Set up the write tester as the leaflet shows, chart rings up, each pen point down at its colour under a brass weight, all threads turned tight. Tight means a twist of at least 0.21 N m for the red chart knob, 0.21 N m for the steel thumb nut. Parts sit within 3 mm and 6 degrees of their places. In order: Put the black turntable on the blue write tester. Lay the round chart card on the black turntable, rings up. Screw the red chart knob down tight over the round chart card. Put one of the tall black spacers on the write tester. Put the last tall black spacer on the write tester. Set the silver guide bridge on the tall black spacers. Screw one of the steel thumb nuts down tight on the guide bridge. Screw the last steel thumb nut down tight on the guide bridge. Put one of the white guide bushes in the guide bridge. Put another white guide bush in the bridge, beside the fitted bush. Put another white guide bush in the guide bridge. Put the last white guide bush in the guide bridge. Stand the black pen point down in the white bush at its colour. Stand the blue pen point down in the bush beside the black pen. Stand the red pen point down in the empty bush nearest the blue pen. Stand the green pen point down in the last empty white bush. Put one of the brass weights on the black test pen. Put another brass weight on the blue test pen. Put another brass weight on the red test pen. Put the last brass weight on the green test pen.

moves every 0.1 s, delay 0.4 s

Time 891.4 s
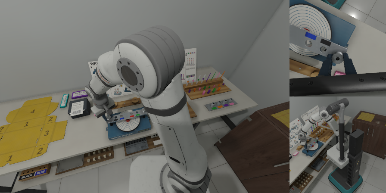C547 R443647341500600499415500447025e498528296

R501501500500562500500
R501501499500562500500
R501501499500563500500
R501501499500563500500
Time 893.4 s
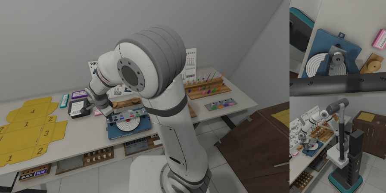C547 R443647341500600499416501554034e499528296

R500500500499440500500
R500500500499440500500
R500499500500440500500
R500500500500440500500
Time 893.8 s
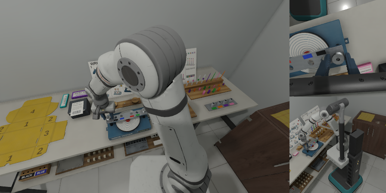C547 R443647341501600500405501470034e498528296

R500500500500440500500
R500500500500440500500
R500500500500439500500
R500500500500439500500
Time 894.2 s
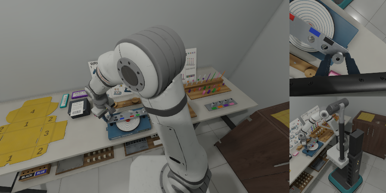C547 R443647341501600499461499408034e499528296

R500500500500440500500
R500499500500440500500
R500499499500440500500
R500500500500440500500
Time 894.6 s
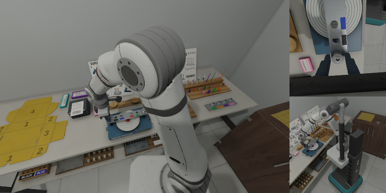C547 R443647341501600499546499411034e498528296

R500500500500444500487
R500500500500463500500
R500500500500485500500
R501500500500497500500
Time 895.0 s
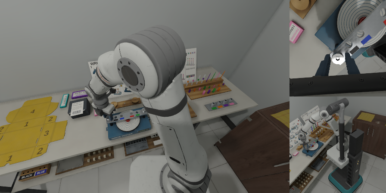C547 R443647341501600499597499477034e498528296

hold
hold
hold
R500500500500500500490
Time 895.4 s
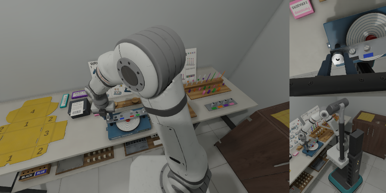C547 R443647341501600499599499511027e499528296

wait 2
R500500500500524500500
R500500500500549500500
R500500500500560500500
R500500500500560500500
R500500500500560500500
R500500500500561500500
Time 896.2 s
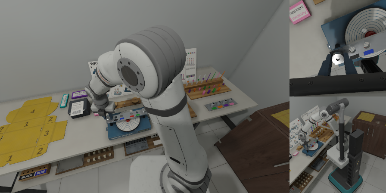C547 R443647341501600499597499477027e498528296

R500500500500561500500
R500500500500560500500
R500500500500560500500
R500500500500561500500
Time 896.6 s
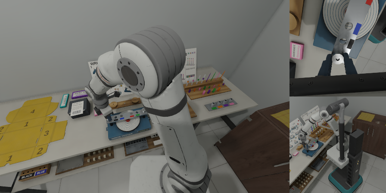C547 R443647341501600499545499411027e498528296

R500500500500561500500
R500500500500560499500
R500500500500560499500
R500500500501561500500
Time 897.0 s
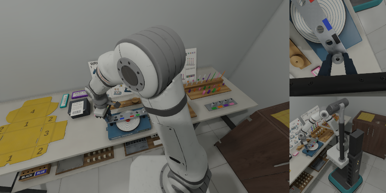C547 R443647341500600499461499408027e498528296

R500500500501561500500
R500500500500560500500
R500500500500560500500
R500500500500561500500
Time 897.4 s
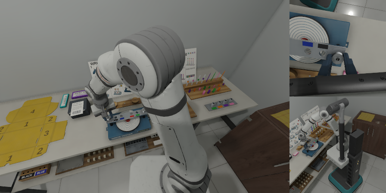C547 R443647341501600499404500471027e498528296

R500500500500561500500
R500500500500560500500
R500500500500560500500
R500500500500561500500
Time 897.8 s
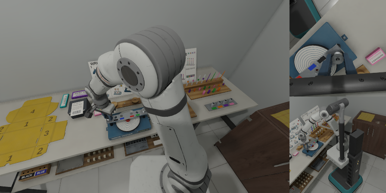C547 R443647341501600499416501555027e498528296

R500500500500561500500
R500500500500556500510
R500500500500536500507
R500500500500510500500
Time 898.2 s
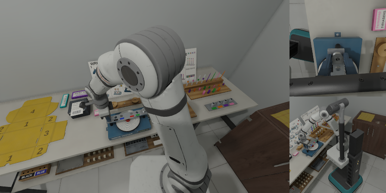C547 R443647341500600499488501599027e498528296

R500500500500478500500
R500500500500453500500
R500500500500442500500
R500500500500440500500
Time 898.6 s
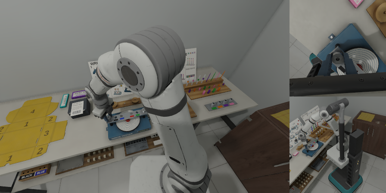C547 R443647341500600499539501592034e498528296

R500500500500439500500
R500500500500439500500
R501500500500440500500
R501499500500440500500
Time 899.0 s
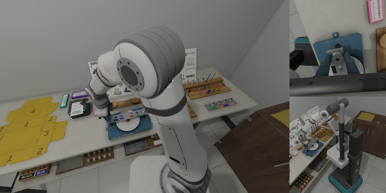C547 R443647341501600499466501594034e498528296

R500499500500440500500
R500500500500440500500
R500500500500440500500
R500500500500440499500
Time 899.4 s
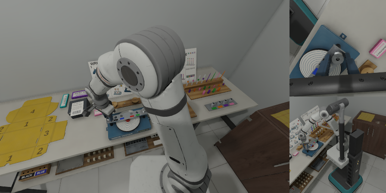C547 R443647341500600499406501534034e498528296

R500500500500440499500
R500500500500439500500
R500500500499439500500
R500499500500440500500
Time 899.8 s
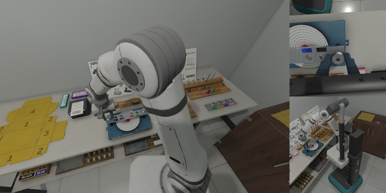C547 R443647341501600499413500450034e498528296

R500500500500440500500
R500500499500440500500
R500500500500440500500
R500500500500440500500
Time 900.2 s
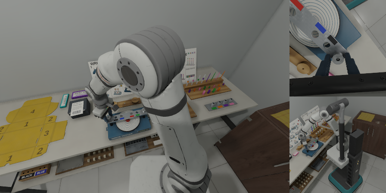C547 R443647341501600499482499402034e498528296

R500500500500440500500
R500499500500440500500
R500499500500440500500
R500500500500443500487
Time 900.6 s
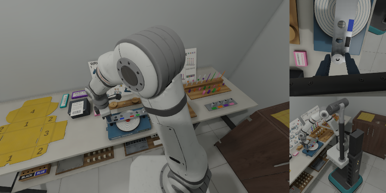C547 R443647341500600499564499423034e498528296

R500500500500463500500
R500500500500485500500
hold
hold
